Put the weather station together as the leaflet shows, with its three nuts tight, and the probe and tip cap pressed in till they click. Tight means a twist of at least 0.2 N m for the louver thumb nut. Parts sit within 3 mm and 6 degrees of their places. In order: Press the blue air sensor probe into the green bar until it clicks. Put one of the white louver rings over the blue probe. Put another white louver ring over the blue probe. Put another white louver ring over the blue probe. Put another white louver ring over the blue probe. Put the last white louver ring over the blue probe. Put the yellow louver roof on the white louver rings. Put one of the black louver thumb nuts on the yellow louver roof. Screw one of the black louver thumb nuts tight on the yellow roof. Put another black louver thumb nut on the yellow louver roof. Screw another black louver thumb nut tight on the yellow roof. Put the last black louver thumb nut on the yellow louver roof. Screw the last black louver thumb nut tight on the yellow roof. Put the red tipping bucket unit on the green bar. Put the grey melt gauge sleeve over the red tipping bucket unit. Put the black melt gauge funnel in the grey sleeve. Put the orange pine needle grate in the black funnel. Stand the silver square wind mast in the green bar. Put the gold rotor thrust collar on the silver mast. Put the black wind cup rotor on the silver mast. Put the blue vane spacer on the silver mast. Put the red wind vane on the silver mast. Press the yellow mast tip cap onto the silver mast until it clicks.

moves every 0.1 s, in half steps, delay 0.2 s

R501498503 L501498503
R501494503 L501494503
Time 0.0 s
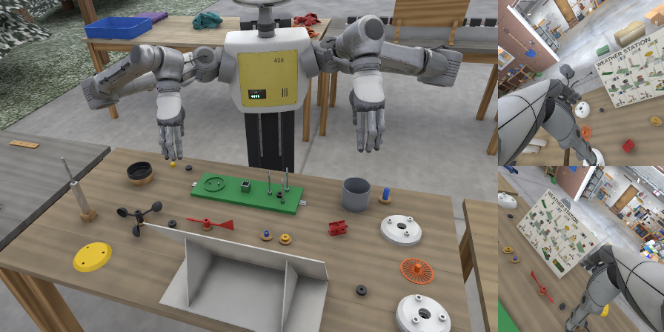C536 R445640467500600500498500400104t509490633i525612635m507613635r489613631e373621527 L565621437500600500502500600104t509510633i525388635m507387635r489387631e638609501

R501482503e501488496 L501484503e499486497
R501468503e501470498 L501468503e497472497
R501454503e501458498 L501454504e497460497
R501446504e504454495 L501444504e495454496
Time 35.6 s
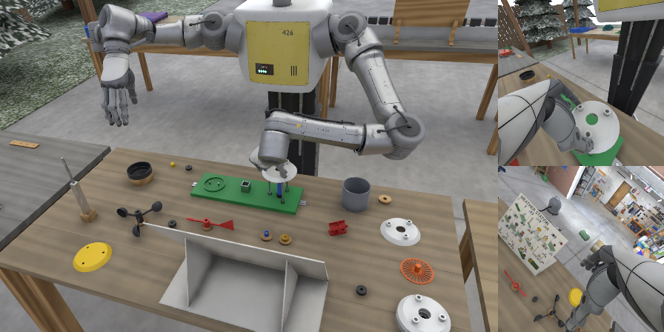C536 R416611468500600500493500400104t509490633i525612635m506613635r489613631e375587568 L514677479535589529568497427047t512491634i517403635m507452569r489453561e598635453

Lt499492499
Lt499492499
Lt499491500
L506498502t499491500
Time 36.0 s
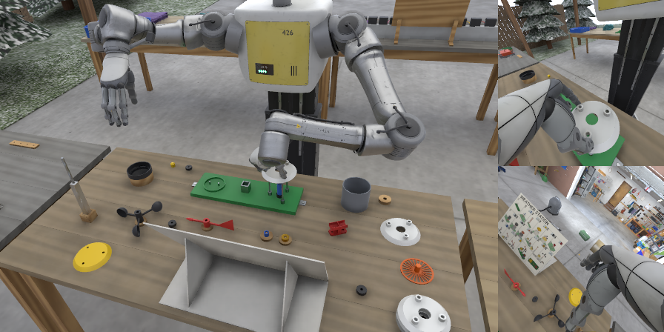C536 R416611468500600500493500400104t509490633i525612635m506613635r489613631e375587568 L514677479535589529568497427047t512491634i517403635m507452569r489453561e598635453

Lt499491500
Lt499492500
Lt499492500
Lt499491500
Lt500491500
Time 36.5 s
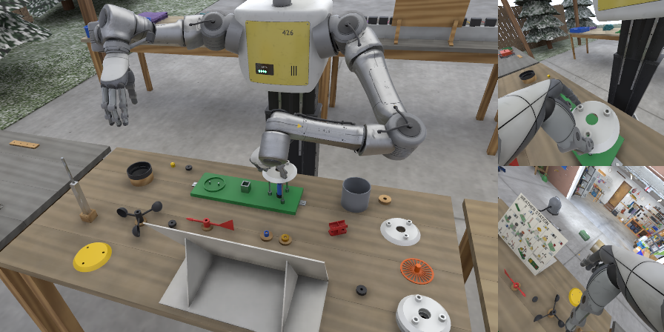C536 R416611468500600500493500400104t509490633i525612635m506613635r489613631e375587568 L514677479534589529568497427047t512491634i517403635m507452569r489453561e599635453

L504502501499498502500t500491500
L504504501496498505500t500492500
L504508501496498507500t500492500
L504510501t500492500
L504514501t500491500
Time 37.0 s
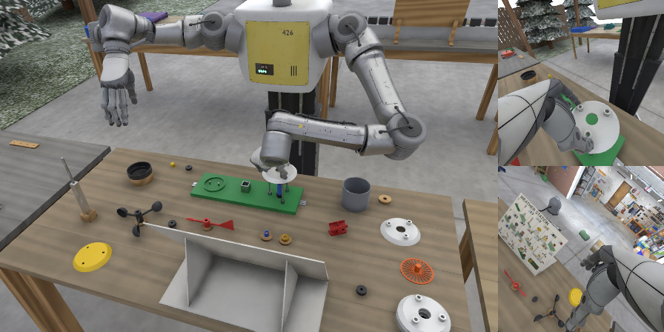C536 R416611468500600500493500400104t509490633i525612635m506613635r489613631e375587568 L514678479532590528569498428047t512491634i517403635m507452569r489453561e600636453

L502516501t500491500
L502516501t500491500
L502514501t500492499
L501512503t500492499
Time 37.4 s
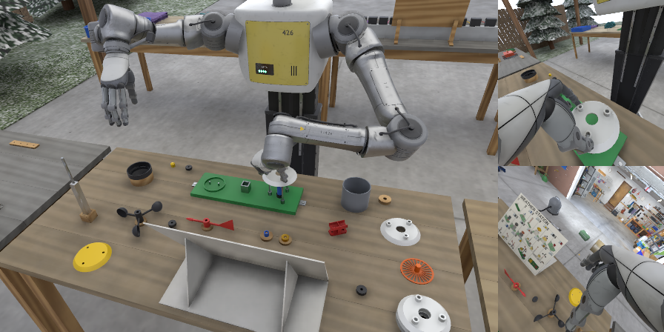C536 R416611468500600500493500400104t509490633i525612635m506613635r489613631e375587568 L515681479531591528569498428047t512491634i517403635m507452569r489453561e601638454

L503512503t500492500
L504516501t500492500
L502522501t500491500
L502532501t500491500
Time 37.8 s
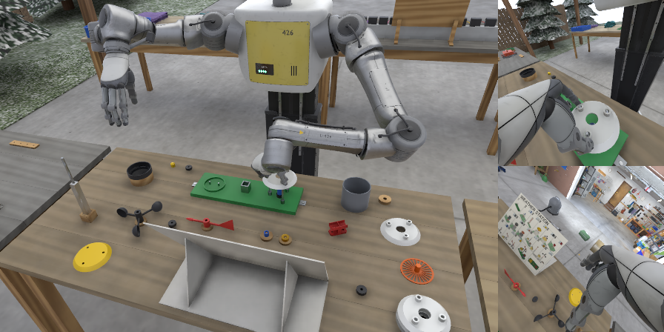C536 R416611468500600500493500400104t509490633i525612635m506613635r489613631e375587568 L515684479531591528569498428047t512491634i517403635m507452569r489453561e601639455

L502542501t500491500
L503546503499500502500t500492500
L504548501t500492500
L504542501t500492500
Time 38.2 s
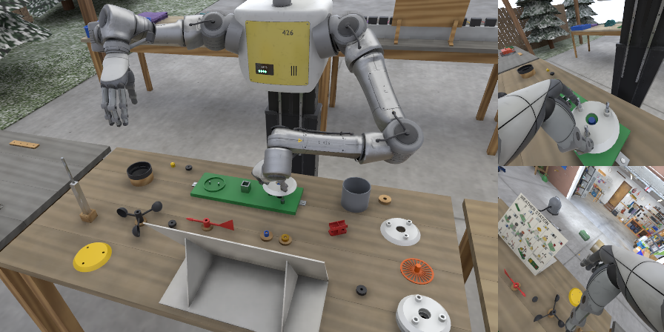C536 R416611468500600500493500400104t509490633i525612635m506613635r489613631e375587568 L514692479531591528569499428047t512491634i517403635m507452569r489453561e600642457

L502534501t500491500
L501524503t500492500
L501516503t500492500
L502508501t500492500
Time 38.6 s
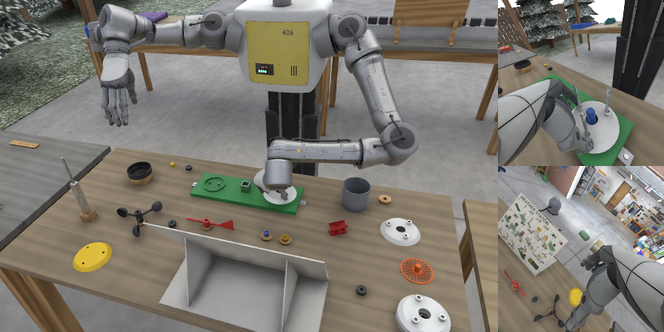C536 R416611468500600500493500400104t509490633i525612635m506613635r489613631e375587568 L515701479531591528569499428047t512491634i517403635m507452569r489453561e600646460

Lt500492500
Lt500492500
Lt500492500
Lt500492500
Lt500496500i500504500
Lt500501500i500501500
Li500499500
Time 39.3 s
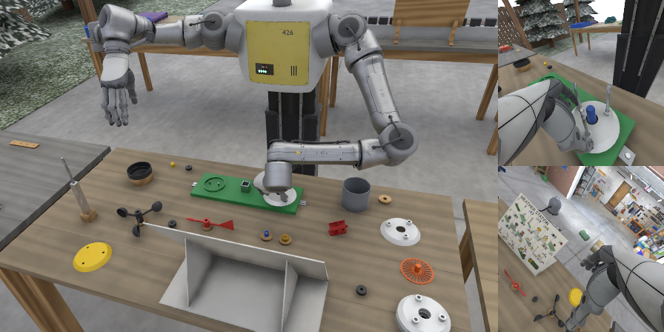C536 R416611468500600500493500400104t509490633i525612635m506613635r489613631e375587568 L514702479531591528570498428048t512491634i517402635m507452569r489453561e599647460

Lt500501500
Lt500501500i500499500
Lt500502500i500499500
Lt499506500i500495500m500500501
Lt499510500i500493500m500501505r500502505
Lt498510499i499496500m500500506r500501506
Lt499504499i499501500m500500507r500501506
L500490500m500500506r500501505
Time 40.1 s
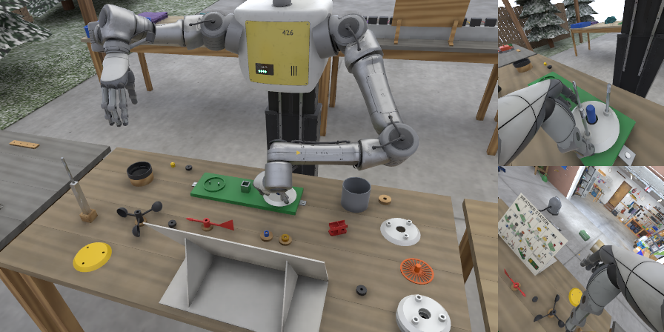C536 R416611468500600500493500400104t509490633i525612635m506613635r489613631e375587568 L514702479531591528569499428060t510500634i517394635m507453572r489455564e599647460

L495476496t500498500i500502500m500501505r500502504
L489460490
L484446484m500500501
L482442484
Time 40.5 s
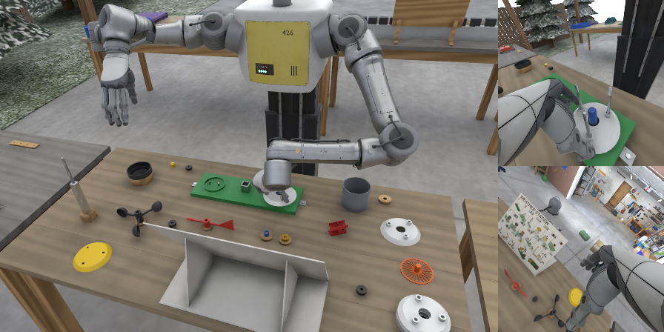C536 R416611468500600500493500400104t509490633i525612635m506613635r489613631e375587568 L514699478531591528569499428060t510501633i516397635m507453579r489456570e599646460

L486448485
L489454488t500502500i500498500
L495458490
L508458488
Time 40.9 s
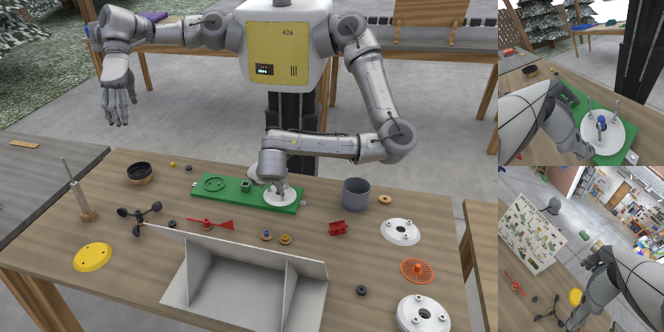C536 R416611468500600500493500400104t509490633i525612635m506613635r489613631e375587568 L510688475530591528569499428060t510501633i516397635m507453580r489457571e596641456

L525450481497502501500
L548450474e536460486
L574460465499504502500
L595474461499504502500
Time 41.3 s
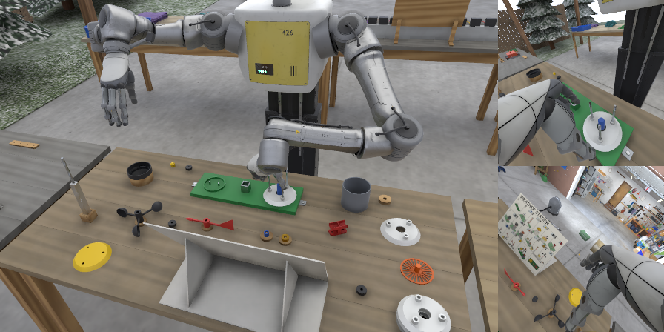C536 R416611468500600500493500400104t509490633i525612635m506613635r489613631e375587568 L512679471530592526569498427062t510503633i516395635m507453580r489457571e597636453

L603486462500504500500
L607494463500504500500
L607498461500506500500
L607500461500506500500
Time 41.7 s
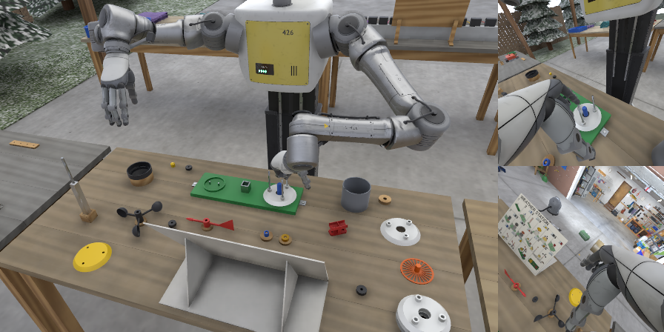C536 R416611468500600500493500400104t509490633i525612635m506613635r489613631e375587568 L532674463529592525567499426062t510503633i516395635m507453580r489457571e612629454

L607500463499504502500
L607500463497504501500
L607500463498506499500
L607500463498506499500
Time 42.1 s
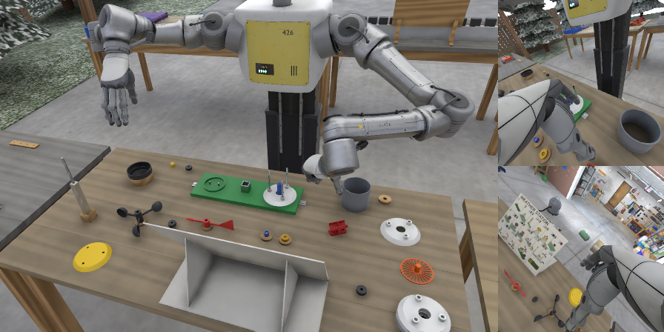C536 R416611468500600500493500400104t509490633i525612635m506613635r489613631e375587568 L554674455528593523565499424062t510503633i516395635m507453580r489457571e629623459

L607500463
L605502462498504499500e539468521
L605508462498506499500
L600518465497506501500
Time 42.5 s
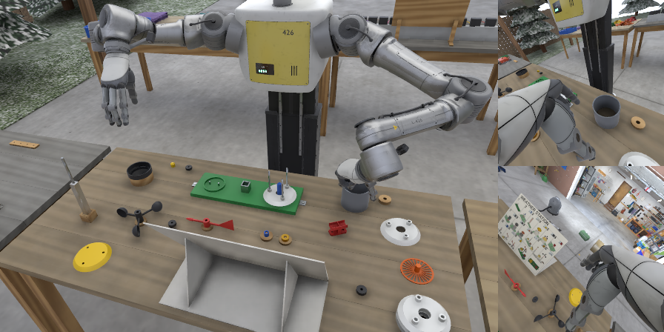C536 R416611468500600500493500400104t509490633i525612635m506613635r489613631e375587568 L576674446528594521563499422062t510503633i516395635m507453580r489457571e641617465

L593532467
L578550473498504499500
L561568480498504499500
L542572488498504499500
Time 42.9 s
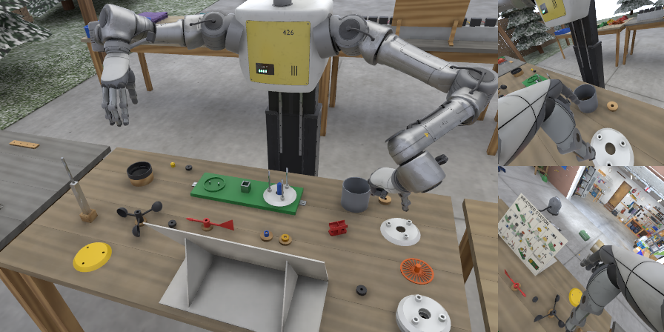C536 R416610468500600500493500400104t509490633i525612635m506613635r489613631e375587568 L596679439527594519560499420062t510503633i516395635m507453580r489457571e648613470

L525570495498504499500
L511556499498504499500
L504540501
L499522502
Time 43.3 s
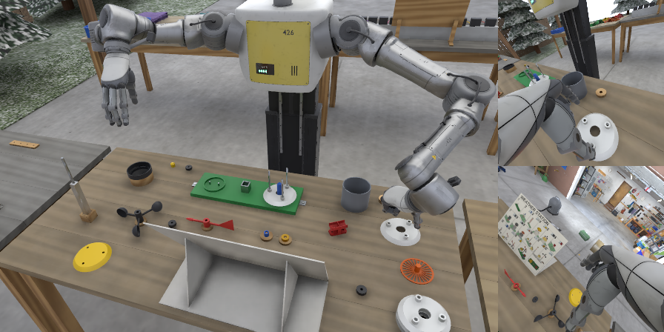C536 R416610468500600500493500400104t509490633i525612635m506613635r489613631e375587568 L604693436527594519558499419062t510503633i516395635m507453580r489457571e648619472

hold
hold
hold
hold
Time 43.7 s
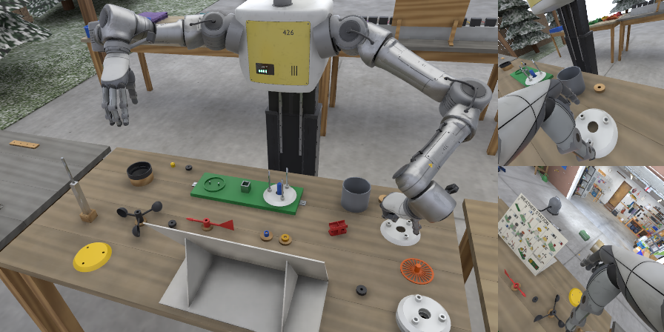C536 R416610468500600500493500400104t509490633i525612635m506613635r489613631e375587568 L604698436528594518558499418062t510503633i516395635m507453580r489457571e646622472

hold
L497498501
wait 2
L499498502
hold
L499502502
L499514504497502501500
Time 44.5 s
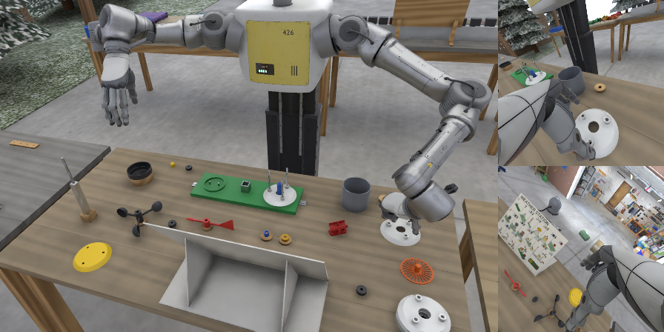C536 R416610468500600500493500400104t509490633i525612635m506613635r489613631e375587568 L604698436528594518558498418062t510503633i516395635m507453580r489457571e646622472

L499530504
L499538504
L501538503
L501528503
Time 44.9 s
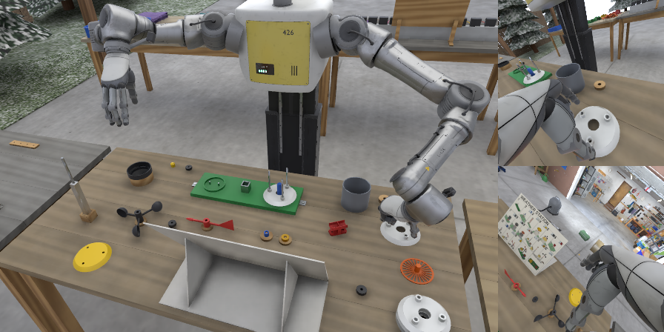C536 R416610468500600500493500400104t509490633i525612635m506613635r489613631e375587568 L603702436527595517557498418062t510503633i516395635m507453580r489457571e645624472

L501518503
hold
hold
L499498502t500497500i500502500
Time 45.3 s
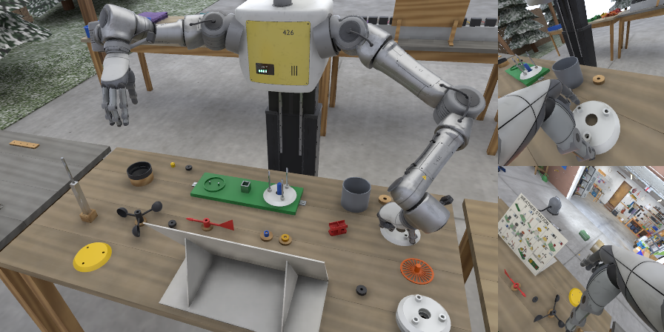C536 R416610468500600500493500400104t509490633i525612635m506613635r489613631e375587568 L603708436527595517557498418062t510503633i516395635m507453580r489457571e643628472

Lt501493500i500505500
Li500505500
Lt501494500i500505500
Lt501494500i500505500
Lt501494500i500505500
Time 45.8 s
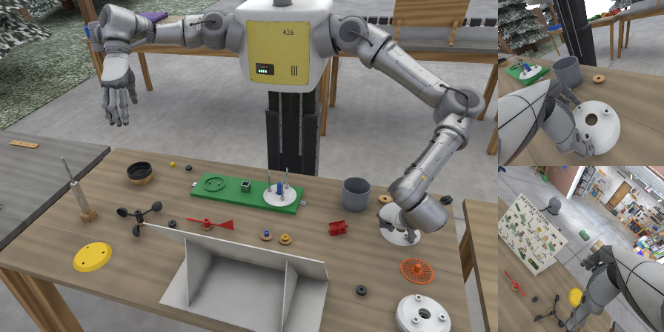C536 R416610468500600500493500400104t509490633i525612635m506613635r489613631e375587568 L603708436527595517557498418054t511496633i516400635m507453580r489457571e643628472

Lt500499500i500506500
Li500506500
Lt500494501i500504501
Lt501488501i501507501m500500497r500499497
Lt501488500r500500497
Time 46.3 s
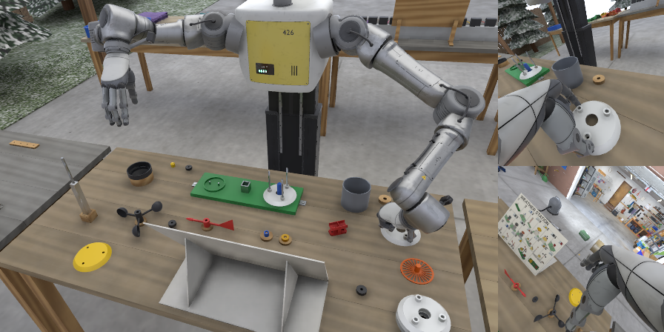C536 R416610468500600500493500400104t509490633i525612635m506613635r489613631e375587568 L603708436527595517557498418050t511495633i516405635m507453580r489457571e643628472

Lt500490500i500508500m500500496r500500497
Lt500491500m500500497r500500497
Lt500492500i500509500m500500497r500500497
Lt500492500m500500497r500499497
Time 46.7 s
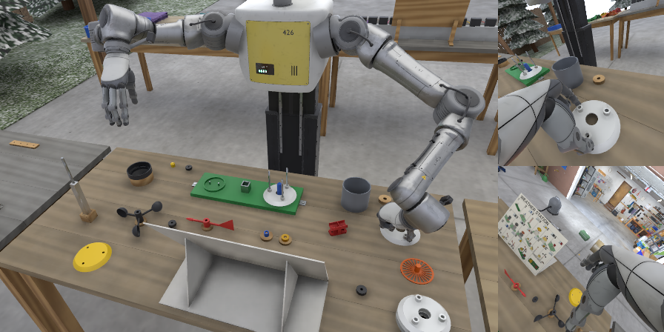C536 R416610468500600500493500400104t509490633i525612635m506613635r489613631e375587568 L603708436527595517557498418047t512492634i517404636m507453576r489456567e643628472

L499498502
L499488502t500491500m500500497r500499497
L501478503
L501472503t500491500m500500497r500499498
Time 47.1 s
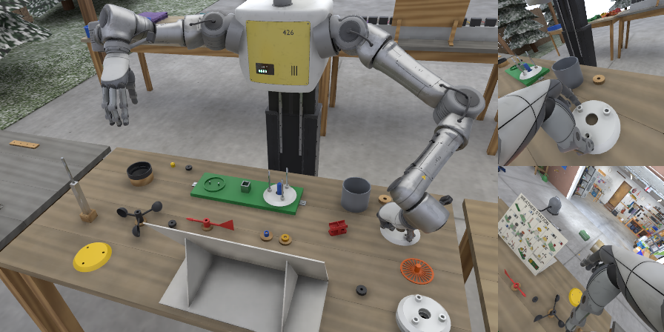C536 R416611468500600500493500400104t509490633i525612635m506613635r489613631e375587568 L603707436527595517557498418048t512492634i517404635m507453573r489455564e643628472

L501466503
L497450501501498498500t500491500m500499498r500499499e507470492
L495434503
L489414507503496499500
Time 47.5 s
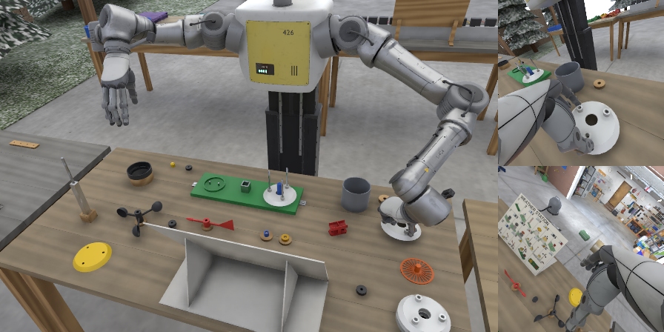C536 R416610468500600500493500400104t509490633i525612635m506613635r489613631e375587568 L603701436528595516557498418048t512492634i516404635m507453569r489454562e645625472

L479402512503496499500
L467402519503496497500
L452410524503496497500
L438426530505496497500
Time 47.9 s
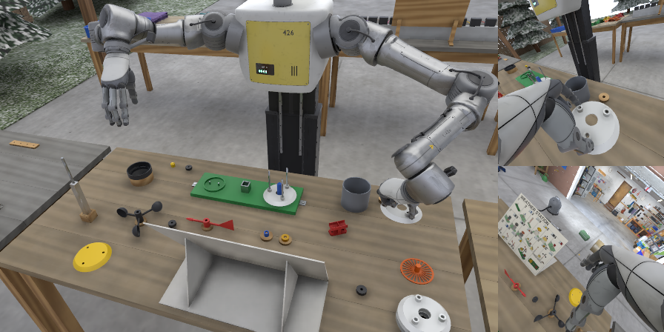C536 R416610468500600500493500400104t509490633i525612635m506613635r489613631e375587568 L600683438529594518559497419048t512492634i516404635m507452568r489454561e649616472

L425444537505496497500
L412466543505496497500
L405482547503496499500
L402490548503496499500e457520469
